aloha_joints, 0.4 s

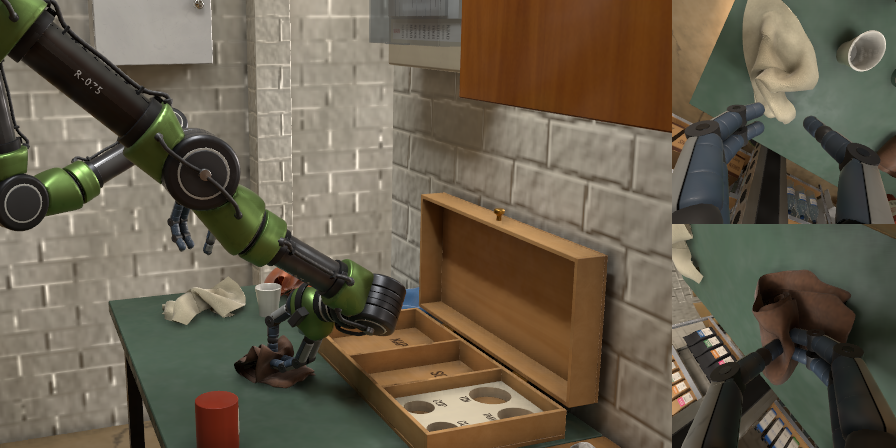R joints 2 40 16 61 -112 48, 510 -72 46, -36 55 -76, 41 -64 -65, 4, tips 0 -8 144, 12 14 146, -12 13 146. L joints 24 0 112 41 -101 111, 462 309 147, 0 -1 -100, 53 -85 1, 43, tips 0 30 146, 12 -29 146, -12 -29 147. Torso joints 710. Base. Camera 109 -1396 586, 35 91 -23, 93 -36 0
[0.412, 0.007, 1.949, 0.713, -1.769, 1.935, 0.34, 0.000, 0.030, 0.146, 0.012, -0.029, 0.146, -0.012, -0.029, 0.147, 0.036, 0.707, 0.276, 1.070, -1.960, 0.834, 0.03, 0.000, -0.008, 0.144, 0.012, 0.014, 0.146, -0.012, 0.013, 0.146, 0.710, 0.000, 0.000, 0.000]

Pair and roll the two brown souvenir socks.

[0.412, 0.007, 1.949, 0.713, -1.769, 1.935, 0.34, 0.000, 0.031, 0.146, 0.012, -0.029, 0.146, -0.012, -0.029, 0.147, 0.036, 0.711, 0.267, 1.069, -1.958, 0.829, 0.41, 0.000, -0.037, 0.145, 0.012, 0.035, 0.147, -0.012, 0.034, 0.147, 0.710, 0.000, 0.000, 0.000]
